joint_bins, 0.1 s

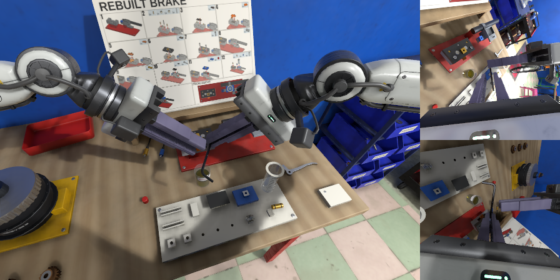R joints 96 47 -98 115 -78 40 76, 450 -7 150, 16 69 -71, 16 69 71, 4. L joints 89 54 -88 117 -69 49 -132, 417 32 167, 6 -73 -68, -16 -68 71, 22. Torso joints 335. Base. Head 0 48. Camera 149 0 483, 67 0 -74, 0 -100 0

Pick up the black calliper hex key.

128 127 128 128 127 128 129 0 128 128 128 128 128 128 128 43 128 128 128 128 128 128
